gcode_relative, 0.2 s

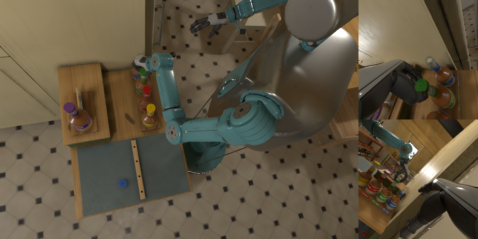R 354 -201 332, 33 34 -88, 62 63 48, 96, tips 15 -12 123, 21 106 124, 4 106 125. L 482 94 242, -3 -1 -100, -100 -2 3, 33, tips 15 -23 124, 24 -71 125, 6 -70 125. Base. Camera 165 535 1194, 4 -33 -94, -83 -54 15

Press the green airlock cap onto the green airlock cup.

T2 G91 G1 X0.0 Y0.0 Z0.0 A0.0 B0.0 C0.0 S17.9
